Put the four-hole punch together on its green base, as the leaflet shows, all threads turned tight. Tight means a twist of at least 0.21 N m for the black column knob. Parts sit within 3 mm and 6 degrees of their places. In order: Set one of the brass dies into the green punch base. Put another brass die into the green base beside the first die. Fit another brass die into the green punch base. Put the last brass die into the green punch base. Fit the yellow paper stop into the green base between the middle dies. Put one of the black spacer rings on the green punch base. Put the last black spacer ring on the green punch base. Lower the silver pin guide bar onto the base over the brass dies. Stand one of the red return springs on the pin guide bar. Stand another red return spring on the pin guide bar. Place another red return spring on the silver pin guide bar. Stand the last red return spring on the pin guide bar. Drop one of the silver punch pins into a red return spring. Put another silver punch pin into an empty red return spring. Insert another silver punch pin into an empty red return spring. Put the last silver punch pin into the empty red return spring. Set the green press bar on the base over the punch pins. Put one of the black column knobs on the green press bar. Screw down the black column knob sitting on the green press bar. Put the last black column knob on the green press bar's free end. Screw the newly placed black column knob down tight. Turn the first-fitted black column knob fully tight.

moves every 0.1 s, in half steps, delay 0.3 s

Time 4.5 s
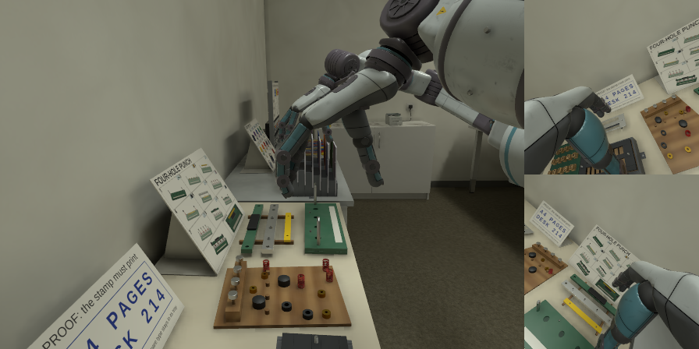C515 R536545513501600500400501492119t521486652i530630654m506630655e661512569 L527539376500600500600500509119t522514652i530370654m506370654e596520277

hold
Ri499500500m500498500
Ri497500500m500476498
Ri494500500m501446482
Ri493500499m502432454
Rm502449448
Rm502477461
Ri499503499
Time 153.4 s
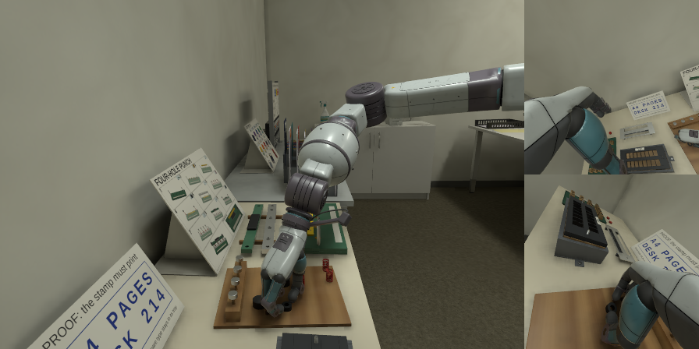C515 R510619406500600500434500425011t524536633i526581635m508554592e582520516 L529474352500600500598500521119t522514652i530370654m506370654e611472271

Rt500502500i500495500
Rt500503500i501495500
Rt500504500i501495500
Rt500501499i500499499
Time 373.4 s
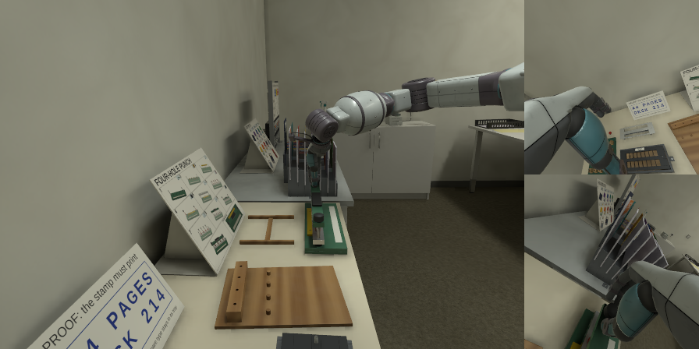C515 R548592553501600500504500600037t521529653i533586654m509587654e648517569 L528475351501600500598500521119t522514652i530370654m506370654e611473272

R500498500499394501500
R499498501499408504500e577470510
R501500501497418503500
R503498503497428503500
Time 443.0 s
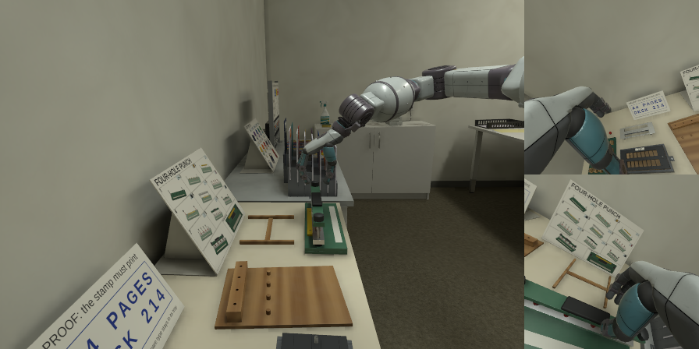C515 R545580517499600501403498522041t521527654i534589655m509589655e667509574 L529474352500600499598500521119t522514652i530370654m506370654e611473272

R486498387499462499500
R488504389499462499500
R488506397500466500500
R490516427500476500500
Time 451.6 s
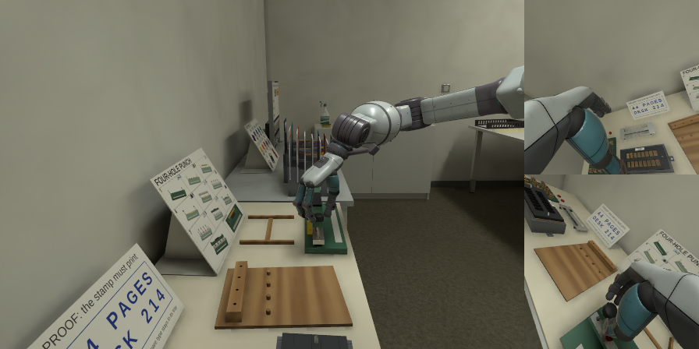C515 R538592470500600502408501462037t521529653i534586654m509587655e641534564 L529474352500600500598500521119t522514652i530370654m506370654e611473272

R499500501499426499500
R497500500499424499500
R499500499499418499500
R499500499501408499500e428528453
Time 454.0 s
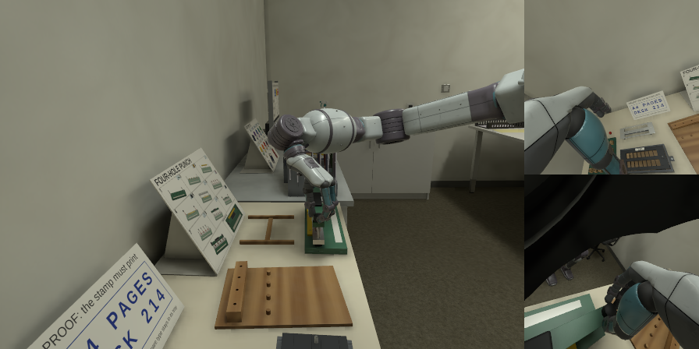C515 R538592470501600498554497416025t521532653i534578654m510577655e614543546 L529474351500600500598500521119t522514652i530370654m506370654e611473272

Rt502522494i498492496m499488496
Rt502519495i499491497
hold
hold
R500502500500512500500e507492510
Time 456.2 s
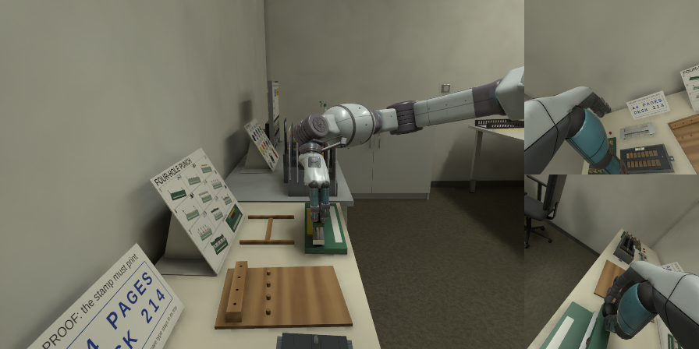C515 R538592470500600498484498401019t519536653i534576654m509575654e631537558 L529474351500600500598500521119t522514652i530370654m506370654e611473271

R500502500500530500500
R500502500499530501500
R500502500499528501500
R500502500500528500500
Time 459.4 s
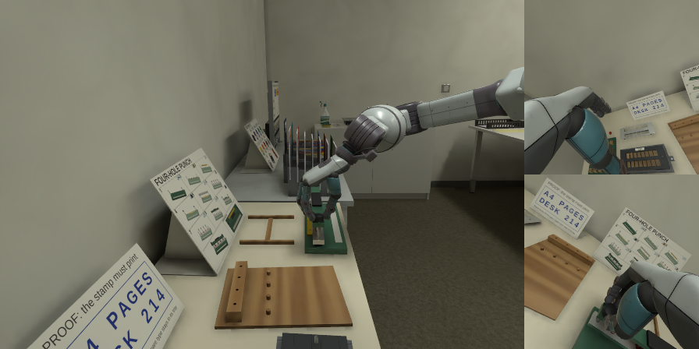C515 R538592470497600500401497511020t520535653i534576654m510575655e636538561 L529474352500600499598500521119t522514652i530370654m506370654e611473272

R500502497501510499500
R500502497500522500500
R500502497500526500500t508527491m498484492
R500502497500526500500
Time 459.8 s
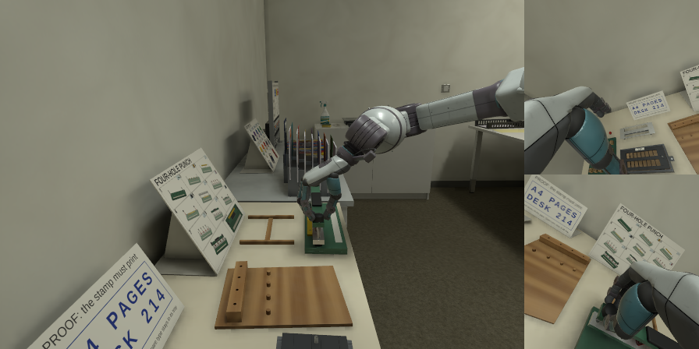C515 R538592470497600500401497516020t520535653i534576654m510575655e635540560 L529474352500600499598500521119t522514652i530370654m506370654e611473272

R500502497501526499500
R500502497501528499500
R500502497501528499500
R500502497500528500500
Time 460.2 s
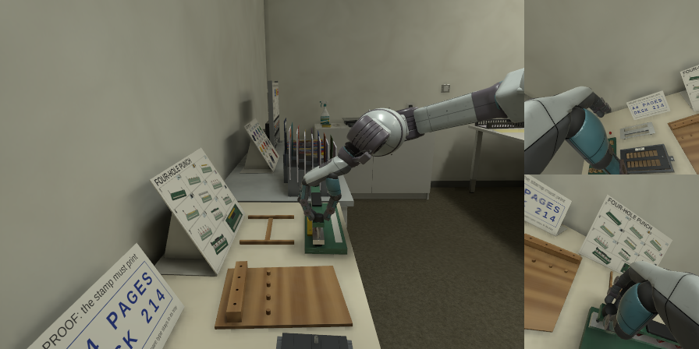C515 R538592470497600500405497531019t520536653i533576654m509575654e631543557 L529474352500600499598500521119t522514652i530370654m506370654e611473272

R500502497501528499500e471512478
R500502497501526499500
R500502497501526499500
R500502497501526499500
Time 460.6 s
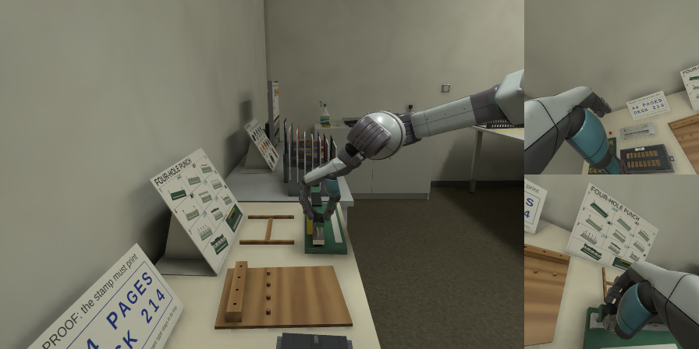C515 R538592470497600501414497551019t520536653i533576654m508575654e627547553 L529474352500600499598500521119t522514652i530370654m506370654e611473272

R500502497501518499500
hold
hold
R499500499
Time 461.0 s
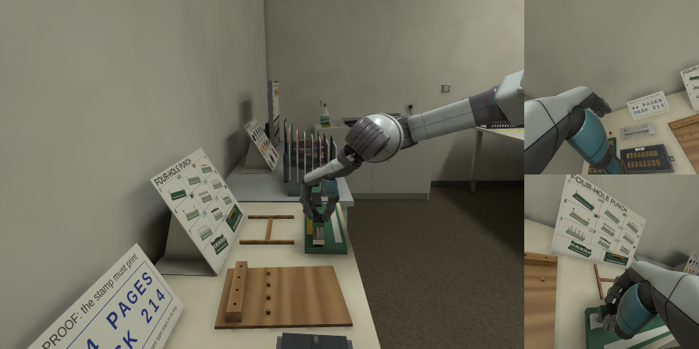C515 R538592470497600502425497566019t520536653i533576654m508575654e622550549 L529474352500600499598500521119t522514652i530370654m506370654e611473272

Rt507520494i498491497m500488494
Rt502507498i499497499m500496498
Rt500499500i500501500m499500500
Rm499500500
Rt501500500i500501500m500501500
Rt501500500i500501500
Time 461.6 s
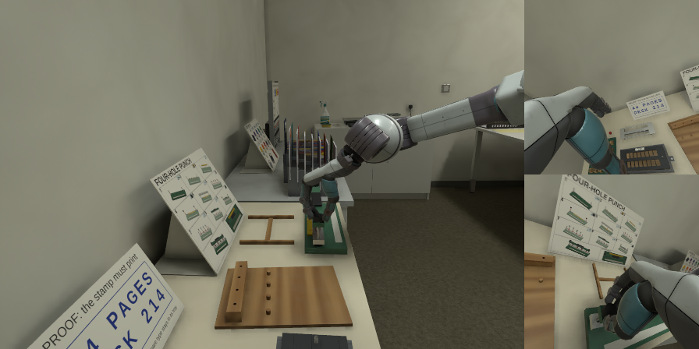C515 R538592470498600502425497566021t520535653i533577654m509576654e621550548 L529474352500600500598500521119t522514652i530370654m506370654e611473272

Rt501498500i500503500m500503500
Rt501494500i500508500m500509500
Rt502491500i500509500m501513499
Rt501495500m501509499
Rt501499500m501503500
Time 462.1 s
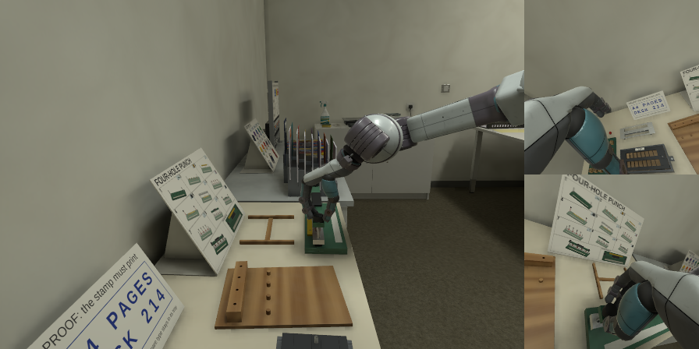C515 R538592470498600502426497567025t520533653i533579654m508578655e621551548 L529474352500600500598500521119t522514652i530370654m506370654e611473272

Rt500502500
hold
hold
R500500500497500497500
R500500500496492496500t501505500i500498500m500498500
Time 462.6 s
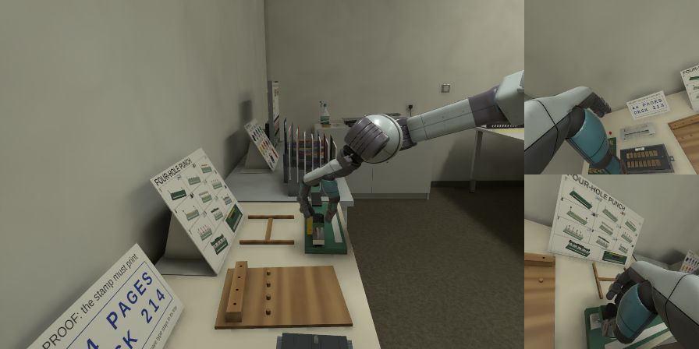C515 R538592470498600502426497567040t521528653i534588654m509588654e621551548 L529474352500600500598500521119t522514652i530370654m506370654e611473272

R499500501497456497500t500500501i500499500m500499500
R499500501500416500500t500502500i500499500m500498500
R503498503500396500500t500499500m499500500
R504496501499396501500m499500500e576432562
R501498501497404500500m500501500
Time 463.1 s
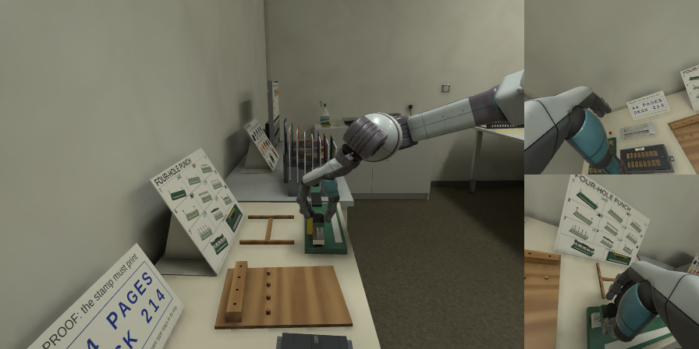C515 R538592470500600500418500557036t522530653i534587654m509587654e624549550 L529474351500600500598500521119t522514652i530370654m506370654e611473272

R499498501496414502500
R497500500496422502500
R499498501497426500500e514470514
R499498501497428500500
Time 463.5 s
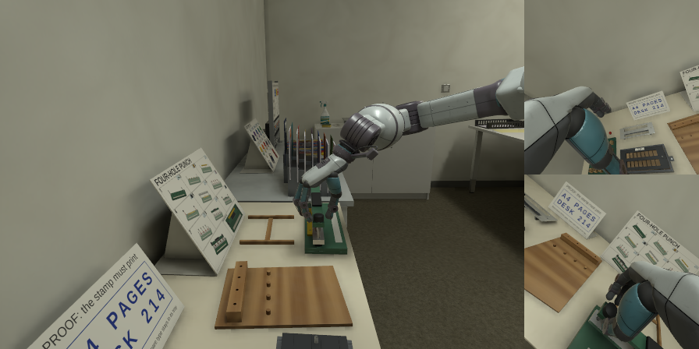C515 R538592470501600502401501488037t522529653i534587654m508587654e637537562 L529474352500600500598500521119t522514652i530370654m506370654e611473271

R497498503497428500500
R499502501499428499500
R500500500499428499500e470508485
R499500499499426499500
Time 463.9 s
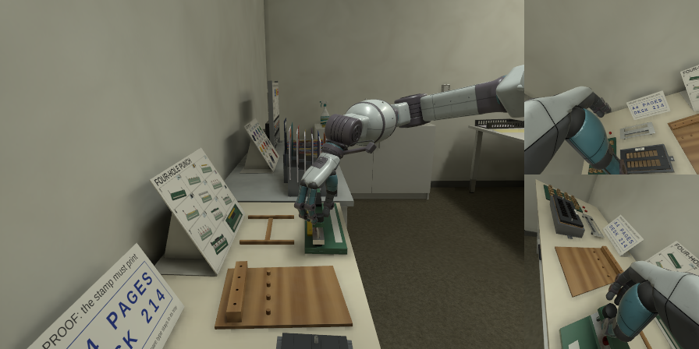C515 R538592470500600501422501437037t522529653i534587654m509587654e640531564 L529474352500600500598500521119t522514652i530370654m506370654e611473271

R499500499500418497500
R500500500501408499500
R499500499501400499500
R499500499501396499500e411524434
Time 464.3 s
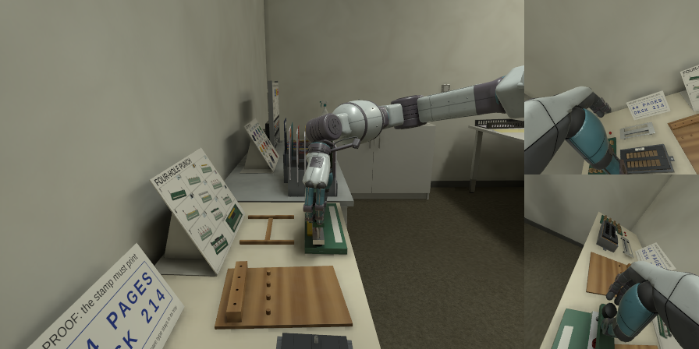C515 R538592470499600500464500407037t522529653i534587654m509587654e635533562 L529474352500600499598500521119t522514652i530370654m506370654e611473272

R500500497503422497500
R499498499503464497500
hold
hold
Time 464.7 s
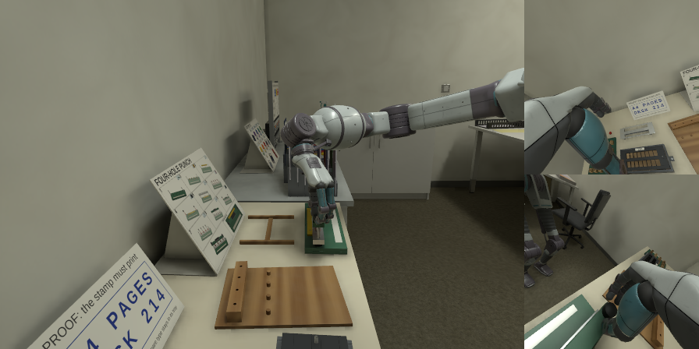C515 R538592470498600499533500406037t522529653i534587654m509587654e620540551 L529474352500600499598500521119t522514652i530370654m506370654e611473272

hold
hold
hold
R500502500
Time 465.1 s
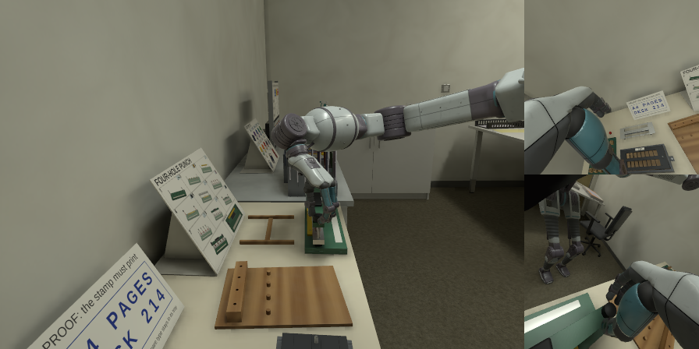C515 R538592470499600500547500412037t522529653i534587654m509587654e616540548 L529474352500600500598500521119t522514652i530370654m506370654e611473271

hold
hold
hold
hold
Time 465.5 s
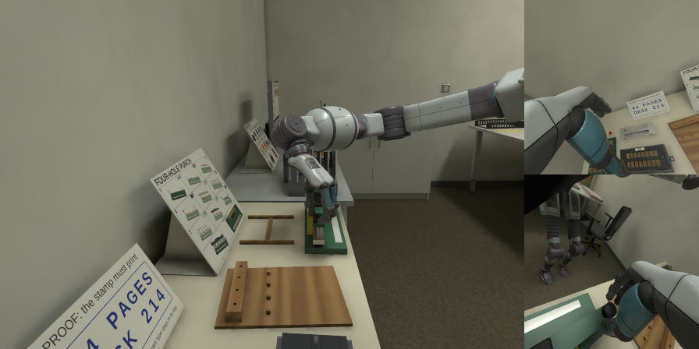C515 R538592470500600500547500412037t522529653i534587654m509587654e616540548 L529474351500600500598500521119t522514652i530370654m506370654e611473271

R500500500499500499500
R499500501494500497500t500501500i500499500m500498500
Rt500504500i500496500m500495500
R500500500
Rt500504500i500496500m500495500
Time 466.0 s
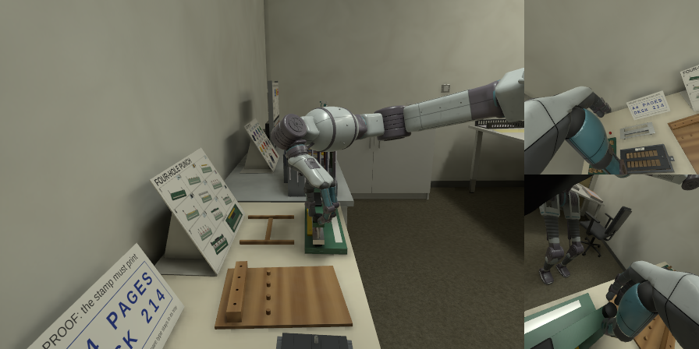C515 R538592470500600499547499412037t522529653i534587654m509587654e616540548 L529474351500600500598500521119t522514652i530370654m506370654e611473271

Rt500503500i500496500m500495500
Rt500503500i500496500m500495500
Rt499500500i500496500m500495500
Rt500498500i500496500m500495500
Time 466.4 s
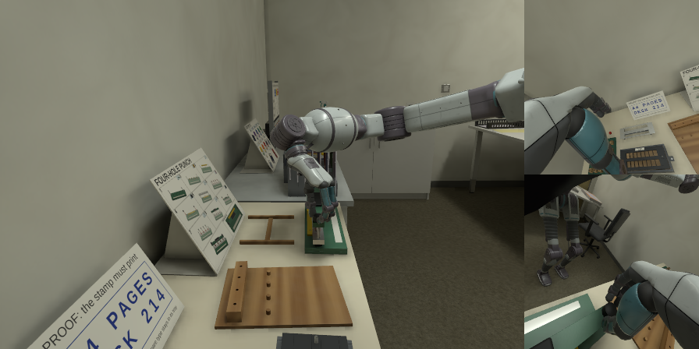C515 R538592470501600498547497412028t522533653i533582654m509582654e616540548 L529474352500600500598500521119t522514652i530370654m506370654e611473271

Rt500501500i500501500m500499500
Rt501512498i499496499m500496498
Rt502522494i499491497m499491495
hold
Ri499490497m499490496
Rt501519495
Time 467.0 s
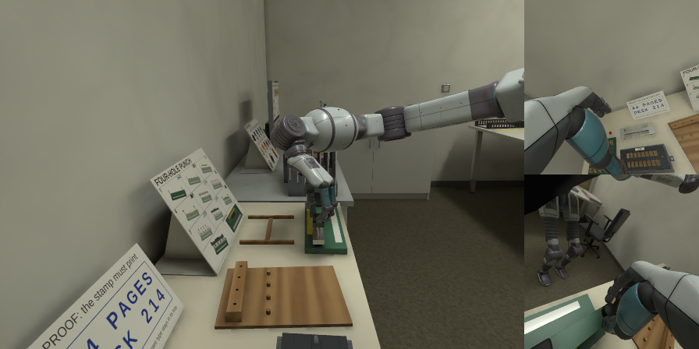C515 R538592470501600498547498412024t522534653i533579654m509577655e616541548 L529474351500600500598500521119t522514652i530370654m506370654e611473271

Ri498490497m500490496
Rt502520494
Rt502521494i498490497
Rt502522494m499490496
Ri498489497
Rt502523493m499489496
hold
Rt502524492i498488496
Rm500489495
hold
Rt502525492i499487496m500488495
R501500499500506500500t503526492
R501500499500518500500t503527491
R503502500500526500500
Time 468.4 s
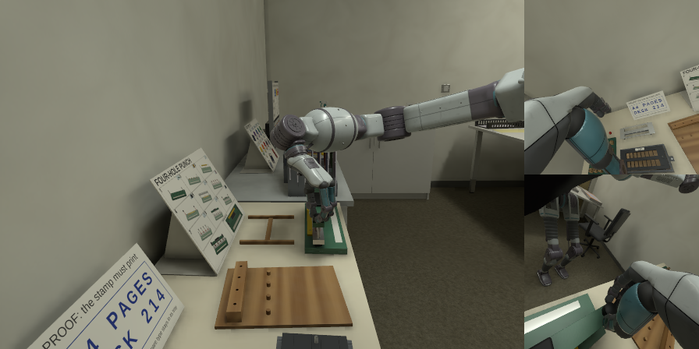C515 R538592470501600498547497412020t521536653i533578654m509576654e616540548 L529474352500600500598500521119t522514652i530370654m506370654e611473271

R503502500500528500500
R501502499499528499500
R500502500497530500500
R500500500499530501500
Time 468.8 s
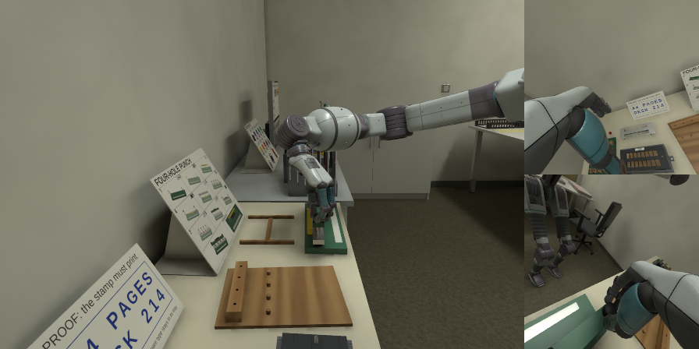C515 R538592470501600498535498406019t519537653i534577654m509576654e618540550 L529474352500600500598500521119t522514652i530370654m506370654e611473271

R501500499500530500500t509526492m499486494e526486522
R499500499499526499500
R499500499497518500500t512526491
R499500499499514501500
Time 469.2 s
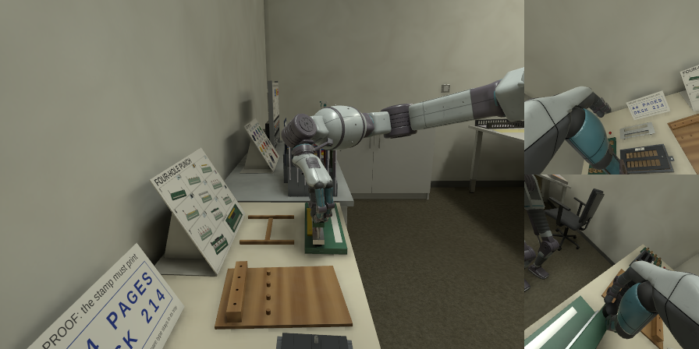C515 R538592470500600498516498401019t516537652i535575654m509577655e624539554 L529474352500600500598500521119t522514652i530370654m506370654e611473271

R499500499499512501500
R499500499499510501500t513527491
R500500500500500500500
hold
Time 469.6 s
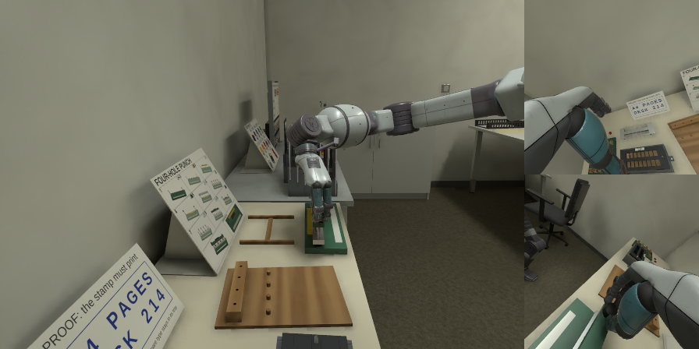C515 R538592470500600498503498400019t516537652i535575654m509577655e627537556 L529474352500600500598500521119t522514652i530370654m506370654e611473272

hold
Rt514527491i496489496
hold
Rt513524493i497490496m499486494
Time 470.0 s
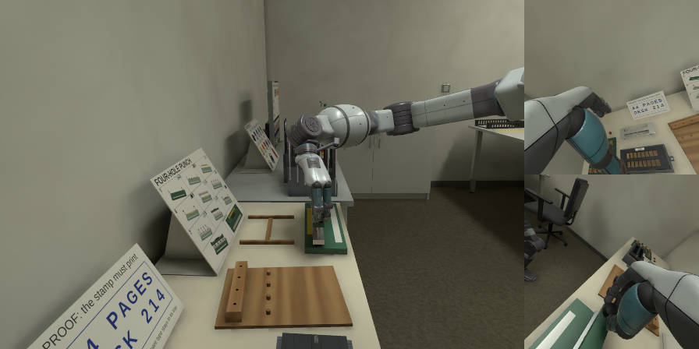C515 R538592470500600498503498400019t517537652i535575654m509577655e627537556 L529474352500600500598500521119t522514652i530370654m506370654e611473272

Rt505511498i499495499m499494498
Rt499500500i501500500m500499500
Rt499500500m500501500
Rt500500499i500501500
Rt500500499i500501500m500501500
Rt500499500i500502500m500502500
Rt501495500i500507499m500507499
Rt503491501i500512500m500510499
Rt505491500i499510500m500508499
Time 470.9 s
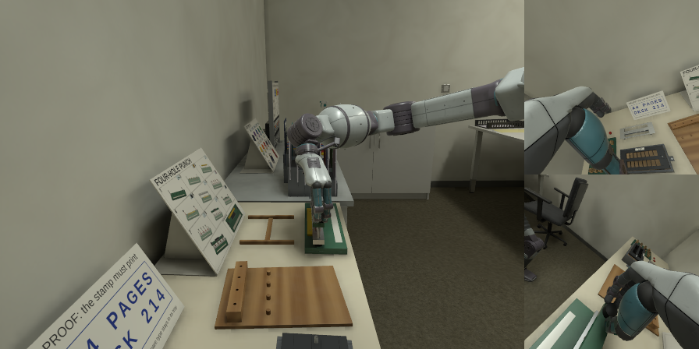C515 R538592470500600498503498400024t516534652i535577654m509579655e627537557 L529474352500600500598500521119t522514652i530370654m506370654e611473272

Rt506493501i499505501m500504500
hold
Rt503498500m500499500
Rt502499500
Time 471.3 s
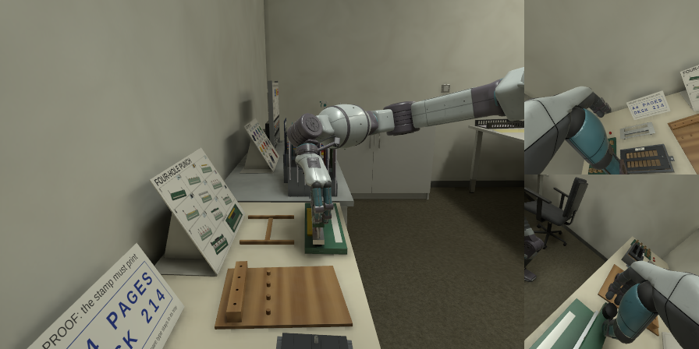C515 R538592470500600498503498400042t520526653i535588654m509588654e627537557 L529474351500600500598500521119t522514652i530370654m506370654e611473272

Rt501500500
Rt500501500
Rt500502501
hold
R500488500t499503500
R500472500t499503500
R500456500
R504450498t499501500i500501500m500502500
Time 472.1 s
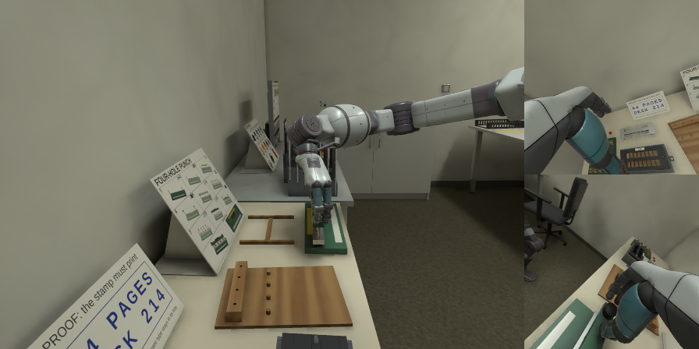C515 R538592470500600498503498400043t523524654i534588655m509588654e627537557 L529474352500600500598500521119t522514652i530370654m506370654e611473272

R513444498t499496500i500504500m500505500
R524438498t499493500i500508500m500508500
R538428495t499491500i500509500m500509500e519468518
R551418493e526464522
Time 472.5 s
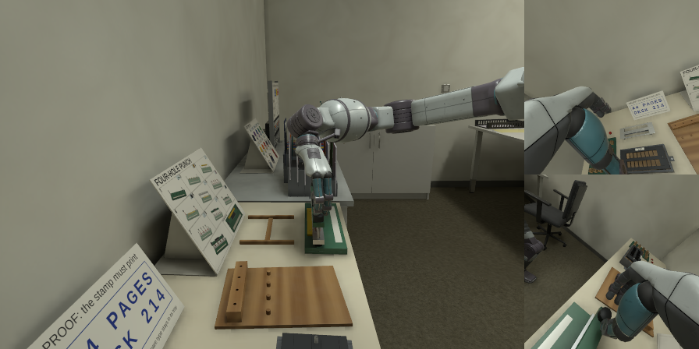C515 R539584470500600498503498400040t522527654i534588655m509588654e627535557 L529474352500600500598500521119t522514652i530370654m506370654e611473272

R555418495e529466522
R554424493e524470518
R541440495e514474511
R528456497
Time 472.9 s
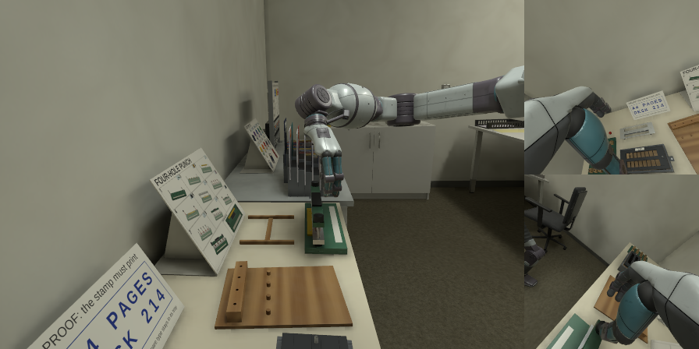C515 R546569469499600498502498400058t521519654i534597655m509597654e631529561 L529474352500600500598500521119t522514652i530370654m506370654e611473272

R516478498
R506492500
hold
hold
